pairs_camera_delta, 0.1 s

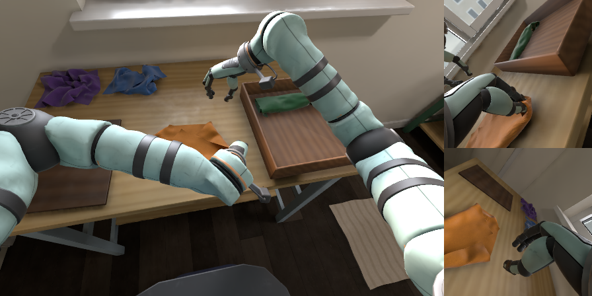R -7 -137 521, -13 52 84, -96 -27 1, 28, tips 13 19 104, 18 60 106, 3 60 105. L 40 40 520, -1 42 91, -26 87 -41, 0, tips 13 -35 105, 20 -42 105, 4 -38 105. Base. Camera 491, 5 -54 -84

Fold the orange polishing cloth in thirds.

R: position x=-38 y=+16 z=+12 rotation rx=-0.3 ry=+0.0 rz=-1.8 grip=+1 thumb thumb_x=+0 thumb_y=+0 thumb_z=+0 index index_x=+0 index_y=+0 index_z=+0 middle middle_x=+0 middle_y=+0 middle_z=-1 | L: position x=+0 y=+0 z=+0 grip=+1 thumb thumb_x=+1 thumb_y=-15 thumb_z=-6 index index_x=-3 index_y=+9 index_z=-4 middle middle_x=+0 middle_y=+4 middle_z=-2 | base forward=+0 left=+0 turn_left=+0.0
